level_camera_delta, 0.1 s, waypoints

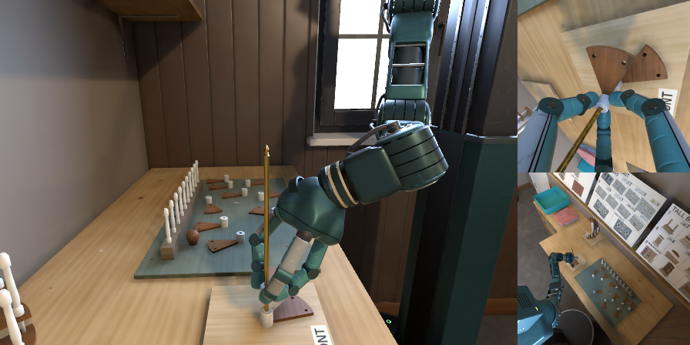R 12 263 343, -48 86 -18, 71 26 -65, 15, tips 0 -16 152, 14 8 152, -13 8 152. Base. Camera 337, 0 28 96, 100 1 0

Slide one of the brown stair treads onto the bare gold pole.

R499517500500500500485t500505498i496496498m502496499 B500500500
